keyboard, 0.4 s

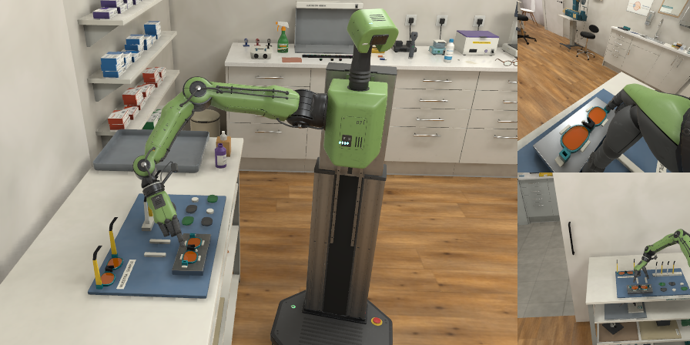R -232 828 1180, 31 95 7, 28 -2 -96, 68, tips 15 -9 124, 16 103 125, 6 43 74, -10 40 66. Base. Camera 915, 0 46 89, 100 -1 0

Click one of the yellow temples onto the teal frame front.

> a6 r1 w2 x10 thumb 0 13 1 index -1 -12 2
